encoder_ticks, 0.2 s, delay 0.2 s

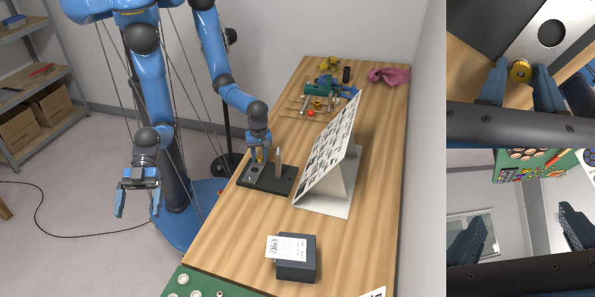R joints 63 -6 131 -8 -61 7, 279 -656 1039, 31 -85 -42, 94 34 0, 94. L joints -43 19 84 0 -104 161, 425 -105 827, 0 1 -100, -88 -48 0, 35. Torso joints 680. Base. Camera 802 -1102 1717, -37 70 -61, 91 40 -10
2760,1985,3539,1961,1355,2128,94,1558,2267,3004,2045,869,3885,35,680,0,0,2048

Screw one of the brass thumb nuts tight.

2760,1985,3539,1961,1355,2128,94,1559,2268,3003,2045,869,3885,0,680,0,0,2048
